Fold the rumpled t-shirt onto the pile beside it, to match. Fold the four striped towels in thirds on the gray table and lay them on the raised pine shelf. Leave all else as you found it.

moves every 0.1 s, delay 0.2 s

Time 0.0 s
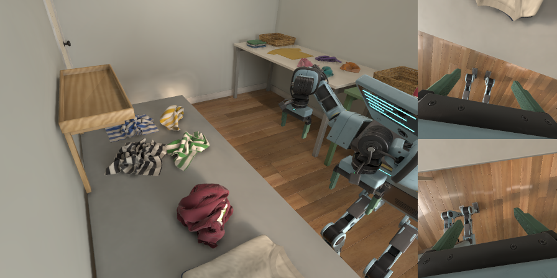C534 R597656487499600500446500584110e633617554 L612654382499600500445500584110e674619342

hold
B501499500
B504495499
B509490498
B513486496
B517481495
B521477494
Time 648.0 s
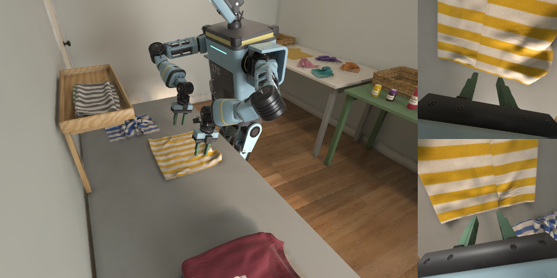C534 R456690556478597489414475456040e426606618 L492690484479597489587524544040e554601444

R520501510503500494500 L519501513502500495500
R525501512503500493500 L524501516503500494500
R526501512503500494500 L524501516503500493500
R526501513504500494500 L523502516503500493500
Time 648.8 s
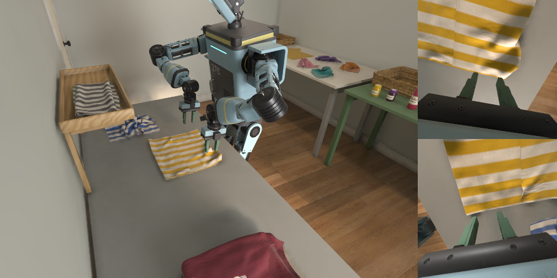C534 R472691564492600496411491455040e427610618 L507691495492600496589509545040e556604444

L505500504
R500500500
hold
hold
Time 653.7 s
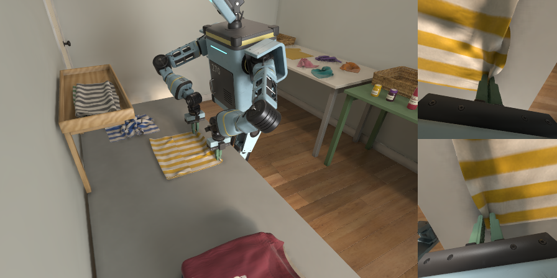C534 R479709565500600500411500455012e431623615 L514709501500600500589500545003e552616446

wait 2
R501499502501500500500 L500497500
R503495504 L501494499
R504491504 L501490499500499501500
R501488503 L501487499
R497484500501501499500 L498484498501500499500
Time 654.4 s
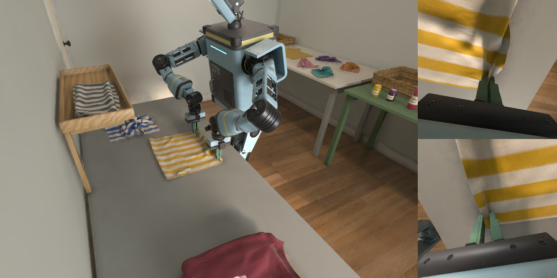C534 R480707566500600500411500455012e431622616 L514707500500600500589500545003e553615446

R493481498 L494481497
R489478496501500498500 L489478495501500498500
R486476494501499498500e494478503 L486475493501500497500
R482472492502500498500 L483472491501500497500
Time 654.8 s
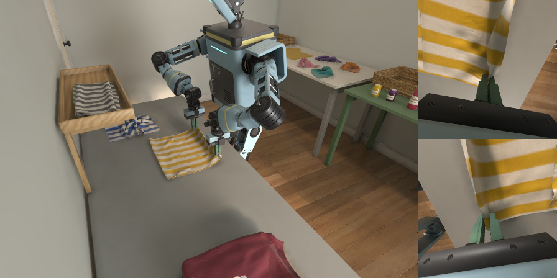C534 R477699565502600501411502455012e428617617 L512699499501600501589499546003e555610445

R479470490502500498500 L480470490501500498500
R476472489501500497500 L476471489501500498500e491482499
R473475487501500498500 L473474487501500497500
R470482486501500498500 L470481486501500497500
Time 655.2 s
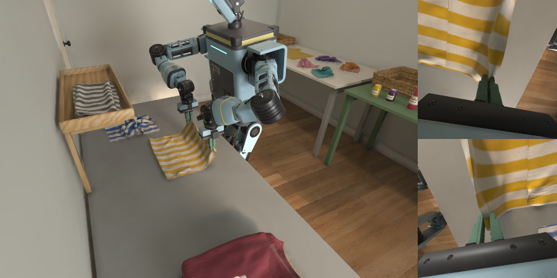C534 R469686561505600503411506455012e426607619 L503686495504600503589495546003e553603444

R468488485501500498500 L468488485501500498500
R467493484501500498500 L467493484501500498500
R465496483501500499500 L466496483501500498500
R465503483501500499500 L465503483501500498500e475499507
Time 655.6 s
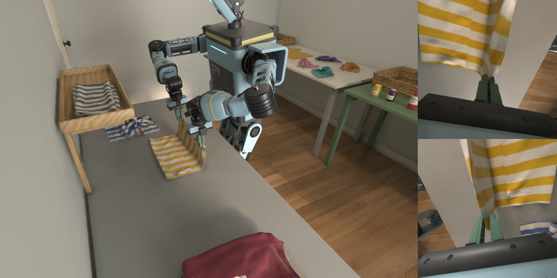C534 R455680554509600505411510455012e425603620 L490680488508600505589491545003e545600445

R465511483501500498500 L464510483e472502509
R465517484501500498500 L465517484500500499500
R466521484501500498500 L467521485501500498500
R471524485501500499500e508514481 L471524486501500498500
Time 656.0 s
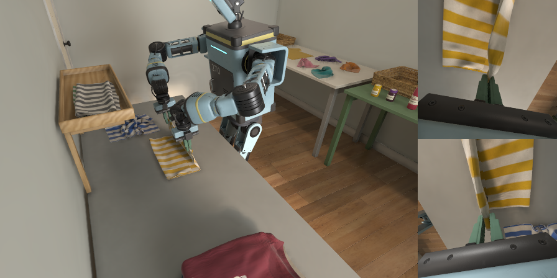C534 R440684547512599506412513455012e427606616 L475683481511599506588488545003e534601449

R474524487501500499500 L473524487501500498500
R477524489501500499500 L477524489501500498500
R481524491501500499500 L481523491
R485521494 L486521493
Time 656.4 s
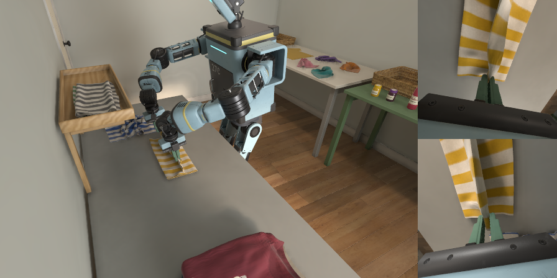C534 R429694541515599508412517455012e431613608 L463693475515599508588483545003e523608454

R489518495500500500500 L489518495500500500500
R492515497 L493516496
R495513498 L496514498
R497508499 L497508499
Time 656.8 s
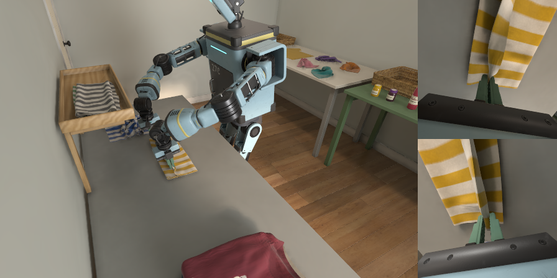C534 R423702539515598509412518456012e435619603 L458702472515598508588483545003e518613459

hold
hold
hold
hold
L500500498500500500510
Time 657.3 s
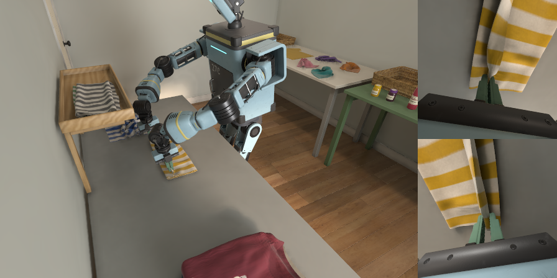C534 R423704539515598509412517455012e436621602 L457704472515599508588483545003e517615460

R499500499499501500512 L500500496500500500521
R497500498499501501500 L499500496499500500500e498497500
R496500498499500501506 L497500497499500501504e497497501
R495500497499500501500 L494500497
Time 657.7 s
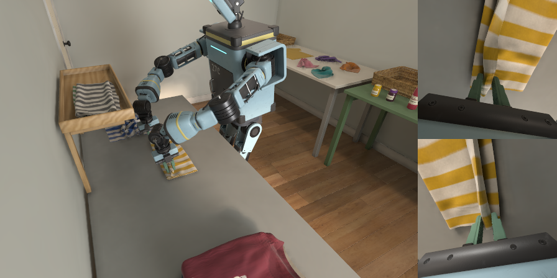C534 R422704538515599508412517456024e436621602 L457704471515599508588483545024e517614459

R493499496499500502500 L492500496499500502500
R491501495499500502500 L490501495499500502500
R488500495499500502503 L489500494499501502503
R488500494499500502500 L488499494499500502500
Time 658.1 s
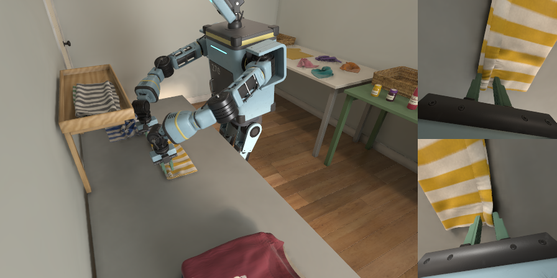C534 R419704537512599506411514456025e437621600 L454704469512599506588486545025e515614461

R489499494499500503504 L488499495499500502504
R490497495498500503500 L489497495498500503500
R491494496498500504506 L491494496498500504505
R495490497 L496489497498500504500
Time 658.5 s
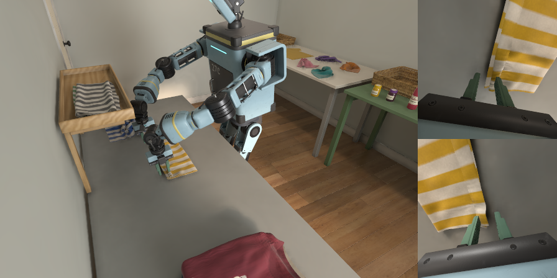C534 R414703534509600504411510456032e439621598 L449703466509599504589490545032e513615463

R502486499499500502505e491487507 L502486498499500502506
R508481501499500502500e487482512 L507482499499500502500
R511480503499500502500 L510480500
R508486502 L507486501
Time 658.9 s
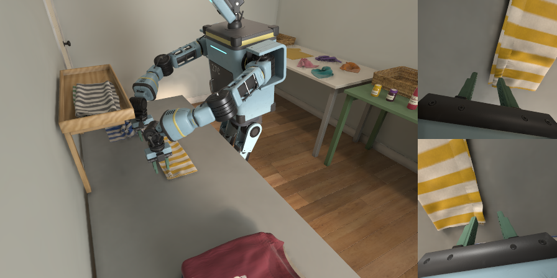C534 R415697534505600502411505455043e435616601 L449697466505600502589495545043e516611459

hold
L500501500
hold
hold
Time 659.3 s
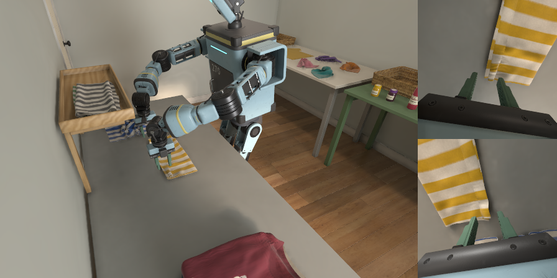C534 R417694534504600502411504456043e433613603 L451694466504600502589495545043e519609457

hold
R516503504500500500488 L514503510500500501488e509495494
R531506509499499501475 L527507519499500502475
R535507511499499502500 L531508521499500502500
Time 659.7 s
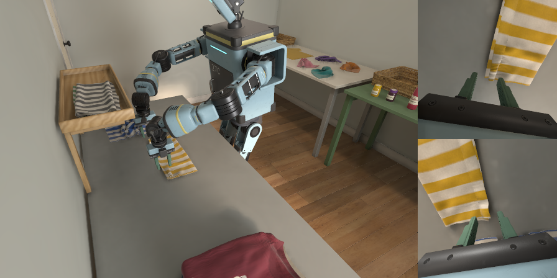C534 R419694535504600502411504456039e433613604 L453694467504600502589496545039e520608456

R530508509499500502484 L528509519499500502483
R523509506 L521510515
R516510503499500501500 L514511511500500502500
R510510501e501502498 L509512508500500501500
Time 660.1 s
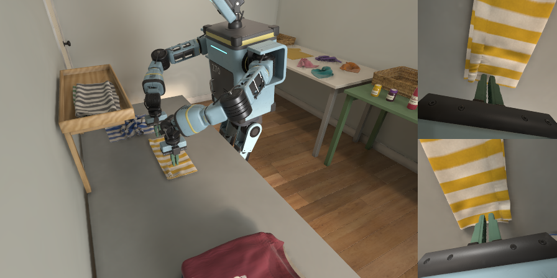C534 R432698539501600500411501455007e431613609 L465698476501600500589499545005e528608452

R506511500500500500493 L507512506500500500495
R504512499 L504512505
R503513499 L503513504
R502514499 L501514503
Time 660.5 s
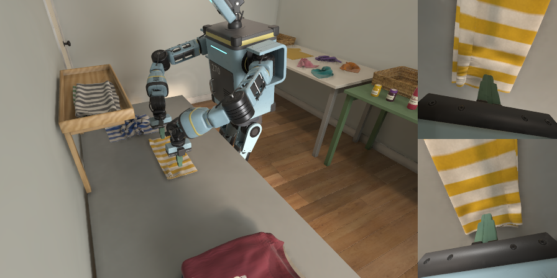C534 R435703539500600500411500455000e432615608 L468703478500600500589500545000e529611452

R501513499 L501514502e496504503
R501509500
R500503500 L500502500
hold
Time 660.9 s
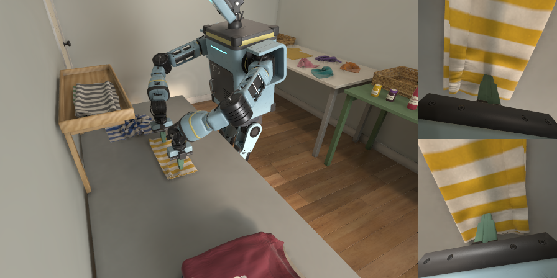C534 R436708539500600500411501455000e433619607 L468708479500600500589500545000e527613453

hold
R504500502 L502500501
R507500504 L505500503
R509500505 L507500504
R509500505 L507500503
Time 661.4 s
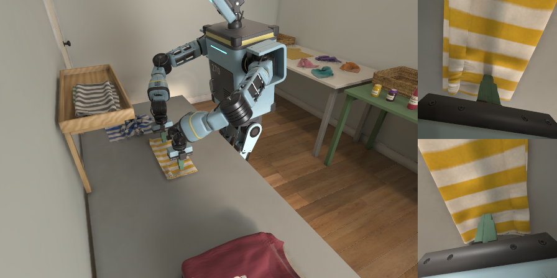C534 R437708539500600500411500455000e433619607 L469708480500600500589500545000e528613453

R509500505 L506501503
R508500504 L506501503
R509500504 L506500503
R509500504 L506500503
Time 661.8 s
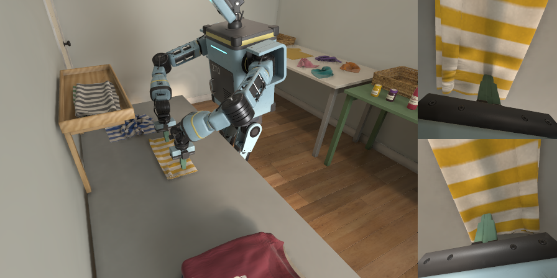C534 R440708541500600500411500455000e432619609 L472709481500600500589500545000e530613452

R505500503 L504500502
hold
hold
L500500500
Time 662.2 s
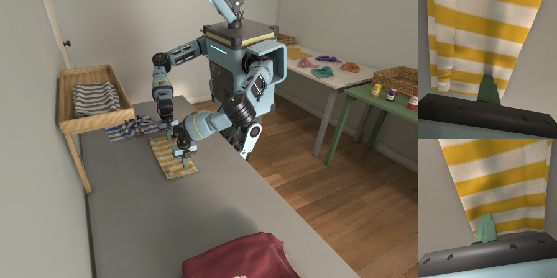C534 R443708543500600500411500455000e432619610 L474708482500600500589500545000e531613452

hold
R500502500 L500501500
R500503500500500501500 L500502500
R501502501e499498499 L501502501
R501502502e499497499 L502502501
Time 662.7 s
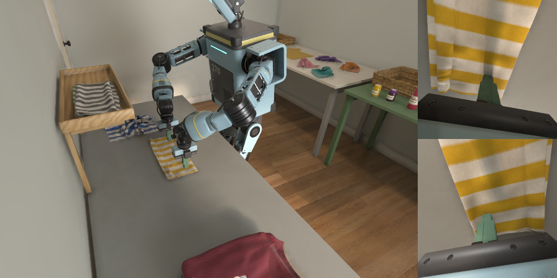C534 R443708543500600500411500455000e432619610 L474709482500600500589500545000e531613452

R503502502 L504502501
R506502503 L505502502
R508502505 L506502503
R510502506 L508502503
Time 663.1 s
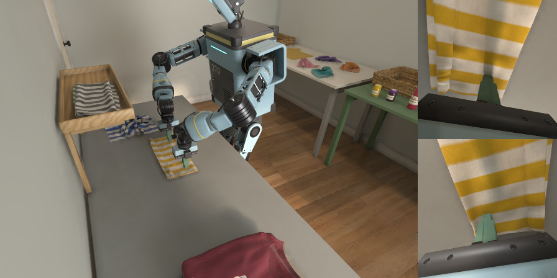C534 R444708543499600500411499455000e432618609 L474709483500600500589500545000e531613451

R511502506 L509502503
R511502506 L509501503
R507502504 L506501503
L503502501
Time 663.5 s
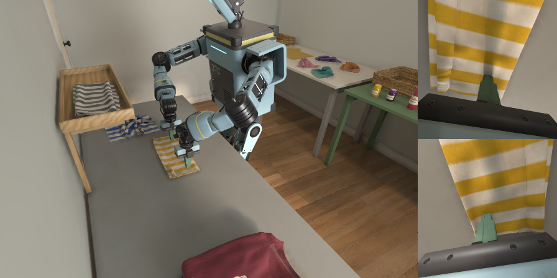C534 R448708545499600500411499455000e431618610 L477709484500600500589500545000e533613451

hold
R501502501
R501500501 L500500500
R496491501500500499500 L497491497
R488482498 L491482493
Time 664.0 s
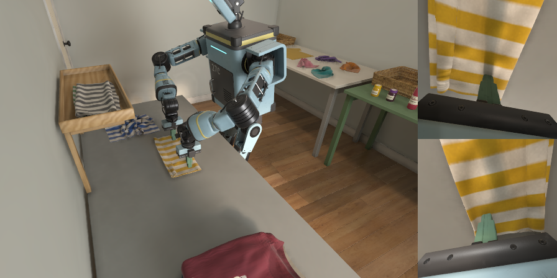C534 R449708546499600500411499455000e431618611 L478709484500600500589500545000e533613451

R475480492 L480482486500500500500
R464487488 L472489481e486492505
R460493486 L468494480
R463497486 L469497481
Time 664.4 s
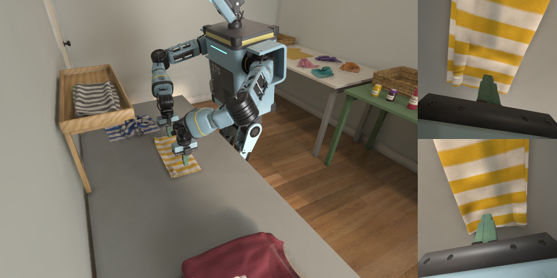C534 R439701543500600500411500455000e430614612 L471702479500600500589500545000e531609451

R476505491 L480505487
R488512496e504506493 L491512492
R494515498500500500500e504507494 L496515496
R495514498e504508494 L496514497
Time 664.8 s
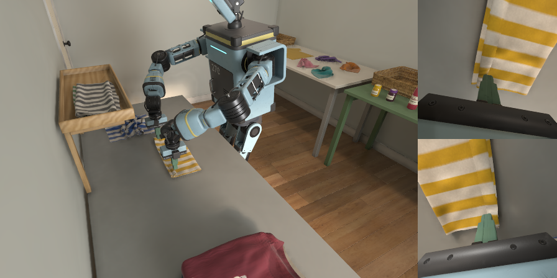C534 R428703539501600500411501455000e432616608 L462704473500600500589499545000e525611454

R493510497499500501500 L494509496
R490505496499500502500 L492503495499500502500
R488501494499500502500 L490500496
R488501493499500502500 L490501496499500502500
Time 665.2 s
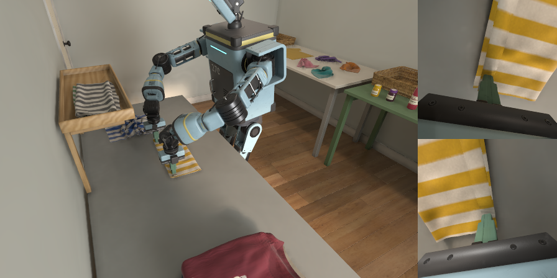C534 R425707538499600499411499455000e433618606 L459708471499600500589501545000e523614455

R487501493499500502500 L489501495499500502500
R486501493499500503500 L489501494499500503500
R486501492498500503500 L488501494498500503500
R486502492498500504500 L488501494498500503500
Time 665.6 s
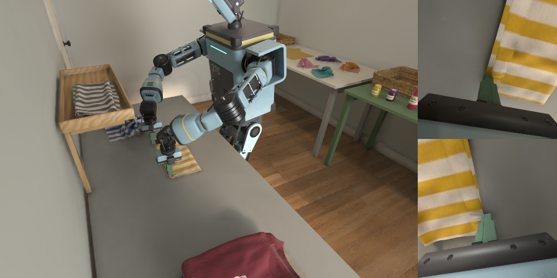C534 R419707535496600498411496455000e435620604 L454708469496600498589504545000e521614457

R485502493498500504500 L487501494498500503500
R486502493498500504500 L487501494498500504500
R487501494498500505500 L488501494498500504500
R489500495498500505500 L489500494499500503500e495498503
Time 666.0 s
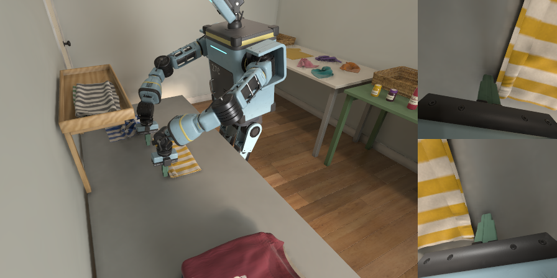C534 R413708531491599495411489455000e436621601 L449708466491599495589510545000e519616458

R491496496498500504500 L490496496499500503500
R493491496498500503500 L491491496499500503500
R494485497498500503500e495487502 L493485497499500502500
R496482498498500503500 L495482497499500502500
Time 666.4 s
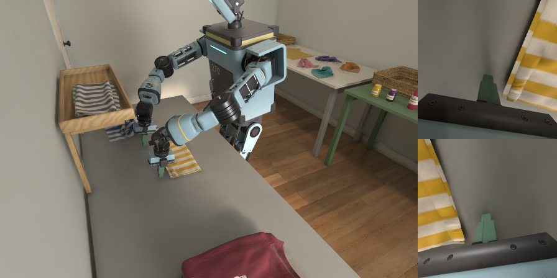C534 R409706529485599492412483455000e436620601 L445707464487599493588515544000e518614459

R498487499 L497487498
L500496500
R500500500 L500500500
hold
